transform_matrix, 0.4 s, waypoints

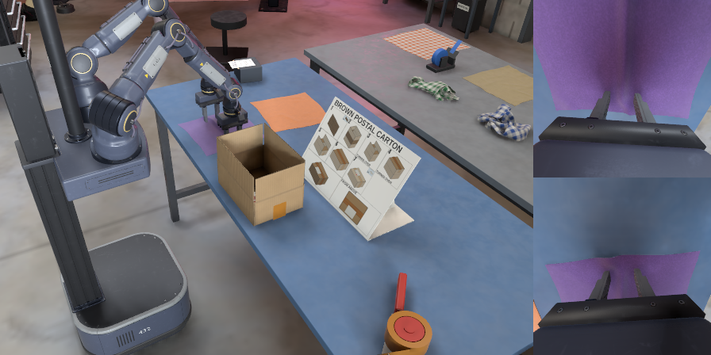R 523 -52 13, 0 0 -100, -100 -2 0, 42. L 520 148 13, 0 0 -100, -100 -2 0, 42. Base. Camera -181 -1525 1083, 40 68 -61, 87 -50 1
right matrix: 0.021 -1.000 0.000 0.523 -1.000 -0.021 -0.002 -0.052 0.002 0.000 -1.000 0.013; gripper: 0.042
left matrix: 0.017 -1.000 0.001 0.520 -1.000 -0.017 -0.003 0.148 0.003 -0.001 -1.000 0.013; gripper: 0.042
base: 0.000 0.000 0.000

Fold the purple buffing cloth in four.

right matrix: 0.022 -1.000 -0.001 0.523 -1.000 -0.022 -0.001 -0.052 0.001 0.002 -1.000 0.011; gripper: 0.037
left matrix: 0.016 -1.000 0.000 0.520 -1.000 -0.016 -0.004 0.148 0.004 0.000 -1.000 0.011; gripper: 0.037
